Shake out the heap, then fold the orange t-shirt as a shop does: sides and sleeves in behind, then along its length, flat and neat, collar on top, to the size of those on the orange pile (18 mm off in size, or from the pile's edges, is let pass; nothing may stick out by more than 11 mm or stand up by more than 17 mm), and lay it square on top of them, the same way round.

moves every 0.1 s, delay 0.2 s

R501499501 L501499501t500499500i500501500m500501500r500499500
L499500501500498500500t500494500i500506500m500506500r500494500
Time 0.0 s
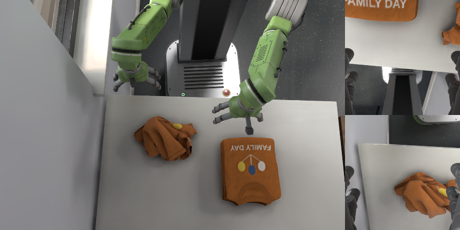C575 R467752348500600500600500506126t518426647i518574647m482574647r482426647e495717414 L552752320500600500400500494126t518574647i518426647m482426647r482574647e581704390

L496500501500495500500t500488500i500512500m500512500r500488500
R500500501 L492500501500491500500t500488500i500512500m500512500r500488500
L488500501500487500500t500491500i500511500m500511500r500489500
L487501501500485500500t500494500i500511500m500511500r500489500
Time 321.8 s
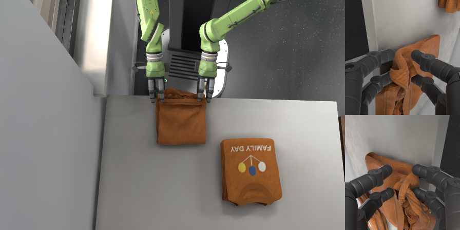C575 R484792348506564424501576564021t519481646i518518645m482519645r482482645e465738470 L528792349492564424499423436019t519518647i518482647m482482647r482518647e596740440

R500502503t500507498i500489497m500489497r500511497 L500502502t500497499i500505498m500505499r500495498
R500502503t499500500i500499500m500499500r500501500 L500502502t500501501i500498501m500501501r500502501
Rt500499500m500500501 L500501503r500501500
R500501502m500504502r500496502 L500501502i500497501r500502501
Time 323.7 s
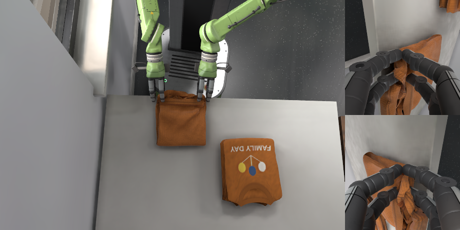C575 R484793348506564424501576564000t519494647i518507647m482510649r482489648e465739470 L528793349492564424499423436000t519505648i518492648m482490649r482510649e596740440

Rt500506497i500491496m500487495r500512495 Lt500482490i500525486m500526486r500473486
Rt500514493i500480490m500477489r500523490 Lt500475485i500535477m500537477r500463477
Rt500521487i500469481m500466481r500533482 Lt500474484i500536476m500539475r500462475
Rt500526484i500464475m500460474r500539475 Li500536476r500462475
hold
Rt500524485
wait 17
R500497501 L500498501
R500494501501500500500 L500494501501500501500
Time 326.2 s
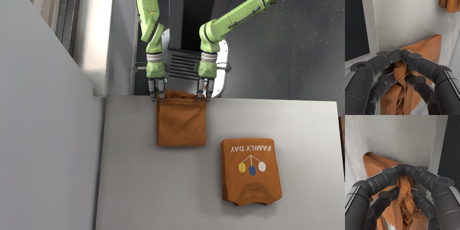C575 R484793348506564424501576564000t519497647i518506648m482508649r482491648e465739470 L528793349492564424499423436000t519502647i518493648m482491648r482509648e596740440

R500490502 L499490502502500501500
R500488503502500500500 L500488503502501500500
R500487504502500501500 L500487503502501499500
R500486503502500500500 L500486503502500500500
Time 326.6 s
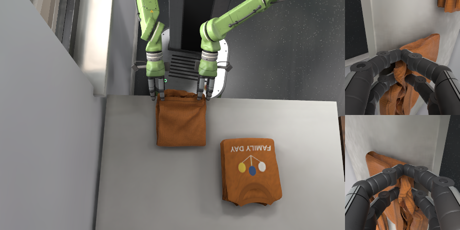C575 R484790348506565424501576565000t519497647i518506648m482508649r482491648e465738470 L528790349492565425500424434000t519502647i518493648m482491648r482509648e596740440

R500486502502500500500 L500486503
R500487502502500500500 L500487503502500500500
R500486503502500500500 L500487503
R500487503502500500500 L500487502502500500500
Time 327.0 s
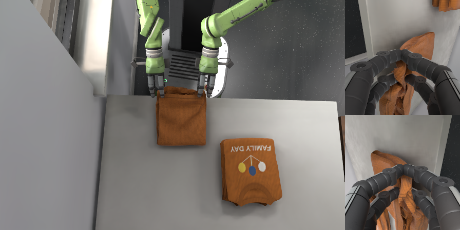C575 R484784350506567426501574567000t519497647i518506648m482508649r482491648e465737471 L528784351491567426500426433000t519502647i518493648m482491648r482509648e597739441

R500489502 L500489502502500500500
R500492502501500500500 L500492501
L500495501
hold
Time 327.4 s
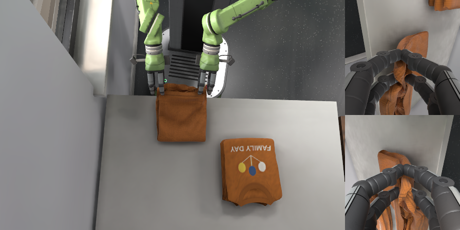C575 R484780351506569428501572569000t519497647i518506648m482508649r482491648e465737471 L528780352491569428499428430000t519502647i518493648m482491648r482509648e596738441

hold
hold
hold
hold
hold
hold
L500500500
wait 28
R500495498501500500500 L500495499
R500490496 L500490497501500500500
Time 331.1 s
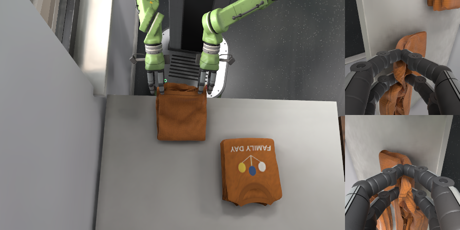C575 R483779351506569428501572569000t519497647i518506648m482508649r482491648e465737471 L528779352491569428499428431000t519502647i518493648m482491648r482509648e596738441

R501483494501500500500 L500484494502500500500
R501480494502500500500 L501480493502500499500
R501477493502500500500 L500477493502500499500
R500477494502500500500 L500477494502499500500
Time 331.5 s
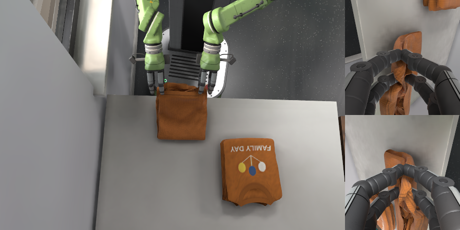C575 R484774349506570429501571570000t519497647i518506648m482508649r482491648e465737469 L528774350491570430499429429000t519502647i518493648m482491648r482509648e595739441

R500476495502500500500 L500477494502499500500
R501476495503500500500 L501476495502500500500
R501476496 L500476497502500499500
R501477498502500500500 L500477498502500499500
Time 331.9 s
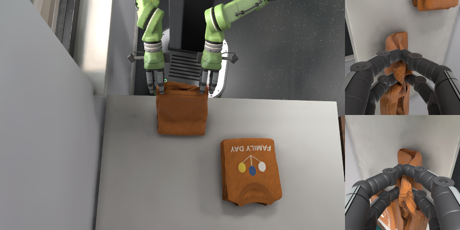C575 R484765347506572431501569572000t519497647i518506648m482509649r482491648e467738464 L528765347492572432500431427000t519502647i518493648m482491648r482508648e590739439

R500477499502500500500 L500476499502500500500
R500476500502500500500 L501476500502500500500
R501476501502500500500 L501476501
R502476501502500500500 L501477501502500500500
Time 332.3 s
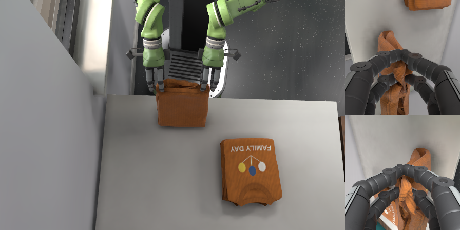C575 R484754346506574433501567575000t519497647i518506648m482509649r482491648e468738457 L529754347492575434499434425000t519502647i518493648m482491648r482508648e585739436

R502476501502500500500 L501476501502500500500
R502476502502500500500 L502476501502500500500e487499489
R502477502502500500500 L502476502
R502477502502500500500 L502476502502499500500
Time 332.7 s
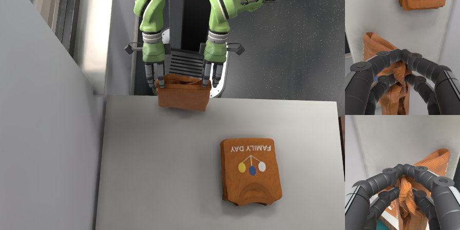C575 R485745346506576435501565576000t519497647i518506648m482509649r482491648e469737453 L529745347492576436499435424000t519502647i518493648m482491648r482508648e581738433

R502477503 L502477503
R502476503501500500500 L502477503501500499500
R502476503501500500500 L502476503501500499500
R503476504 L503476504501500500500
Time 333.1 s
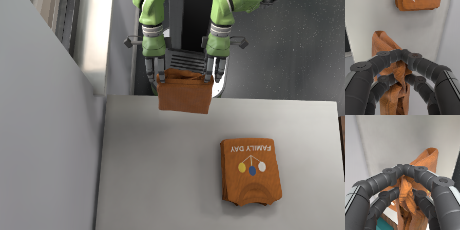C575 R485736347506577437501563578000t519497647i518506648m482509649r482491648e470735447 L530736348492578437500437422000t519502647i518493648m482491648r482508648e577737429

R503477504501500500500 L503477504501500500500
R503478505 L503478505
R503481504r500538476 L503481504
R503486503501500500500 L502486503
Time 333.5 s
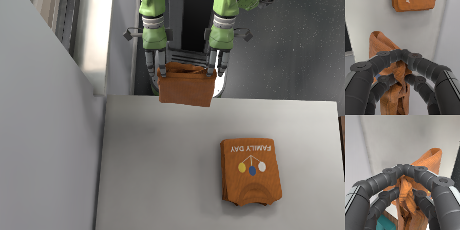C575 R486726349506578438501562578000t519497647i518506648m482509649r482491648e470731442 L531726349493578438499438421000t519502647i518493648m482491648r482508648e574732426

R501493502 L501493502501500500500
hold
hold
hold
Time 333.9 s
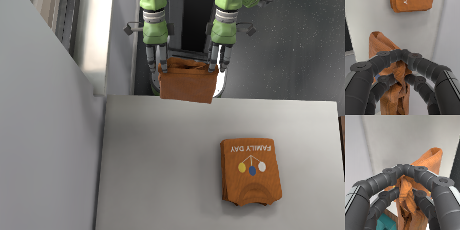C575 R487721350506579439501561579000t519497647i518506648m482509649r482491648e471728439 L531722350493579439499439421000t519502647i518493648m482491648r482508648e573729425

hold
hold
hold
hold
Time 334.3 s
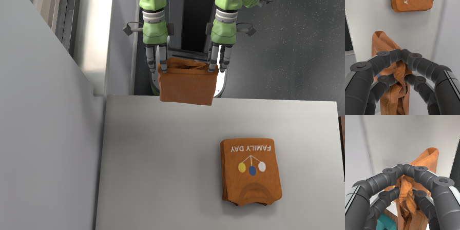C575 R487722350506579439501561579000t519497647i518506648m482509649r482491648e471728440 L531722350493579439499439421000t519502647i518493648m482491648r482508648e573729425

hold
hold
hold
hold
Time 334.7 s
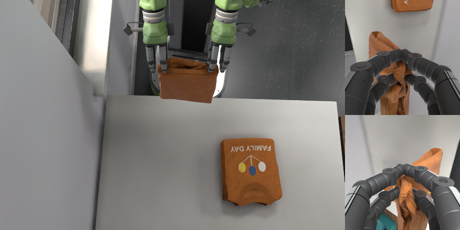C575 R487722350506579439501561579000t519497647i518506648m482509649r482491648e471728440 L531722350493579439499439421000t519502647i518493648m482491648r482508648e573729425

hold
hold
hold
hold
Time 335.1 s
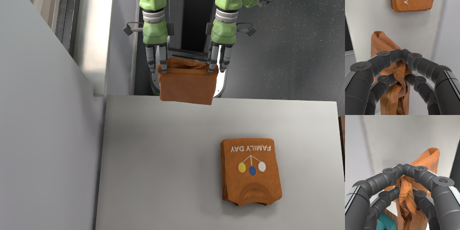C575 R487722350506579439501561579000t519497647i518506648m482509649r482491648e471728440 L531722350493579439499439421000t519502647i518493648m482491648r482508648e573729425

hold
hold
hold
hold
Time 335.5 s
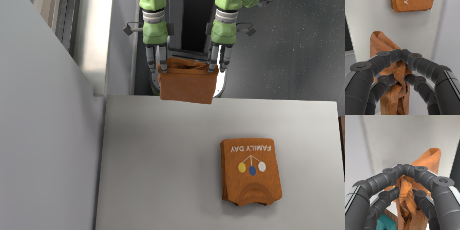C575 R487722350506579439501561579000t519497647i518506648m482509649r482491648e471728440 L531722350493579439499439421000t519502647i518493648m482491648r482508648e573729425

hold
hold
hold
hold
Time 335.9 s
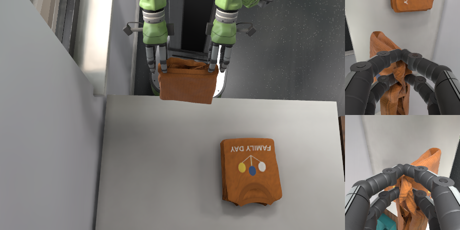C575 R487722350506579439501561579000t519497647i518506648m482509649r482491648e471728440 L531722350493579439499439421000t519502647i518493648m482491648r482508648e573729425

hold
hold
hold
hold
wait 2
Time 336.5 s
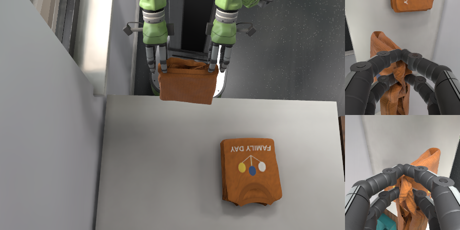C575 R487722350506579439501561579000t519497647i518506648m482509649r482491648e471728440 L531722350493579439499439421000t519502647i518493648m482491648r482508648e573729425

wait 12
B501501500
B502502500
B503504500
B504504501
B504505501
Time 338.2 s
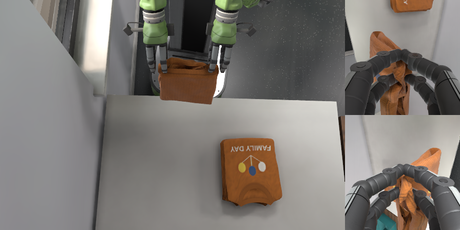C575 R487722349506579439501561579000t519497647i518506648m482509649r482491648e471728439 L532722350493579439499439421000t519502647i518493648m482491648r482508648e573729425

R501499500 B505506501
B506507500
L501499501 B507507500
B507507500
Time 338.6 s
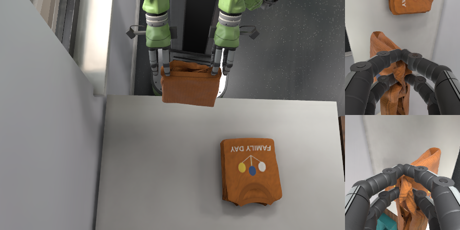C575 R490721347506579439501561579000t519497647i518506648m482509649r482491648e473728437 L534722348493579439499439421000t519502647i518493648m482491648r482508648e575729423

B507508501
B507508501
B507508501
B507508501
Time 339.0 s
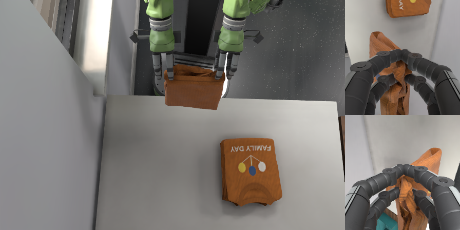C575 R492721343506579439501561579000t519497647i518506648m482509649r482491648e476728434 L537722344493579439499439421000t519502647i518493648m482491648r482508648e578729420

B507508501
B507508501
B507508500
B506507500
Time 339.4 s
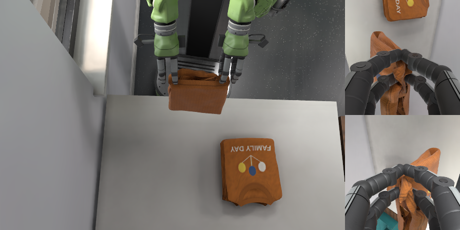C575 R496721340506579439501561579000t519497647i518506648m482509649r482491648e478728430 L540722341493579439500439421000t519502647i518493648m482491648r482508648e581729417

B506506500
B505506501
B504505501
B503504501
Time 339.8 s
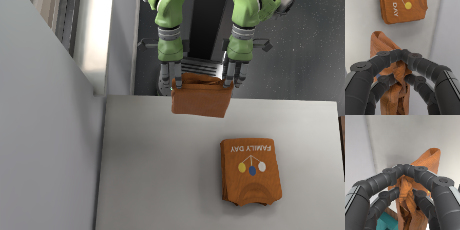C575 R498721337506579439500561579000t519497647i518506648m482509649r482491648e481728427 L543722338493579439500439421000t519502647i518493648m482491648r482508648e583729414

B503503500
hold
hold
hold
